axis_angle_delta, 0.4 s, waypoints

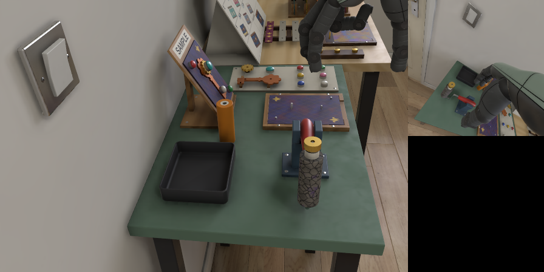R 542 -3 267, 0 0 -100, 98 -19 0, 96, tips 20 -2 149, 30 111 150, 8 115 150, -13 49 80. Base. Camera 688 538 530, 13 -80 -58, -99 -9 -10

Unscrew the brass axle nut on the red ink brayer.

position: 1.7 1.8 -1.6; rotation: -0.03 -0.02 -1.00 15.7; gripper: 6.4; thumb: 0.0 1.7 0.0; index: 0.0 -1.6 0.0; middle: 0.0 -1.8 0.0; ring: 0.0 0.0 0.0
base: 0.0 0.0 0.0
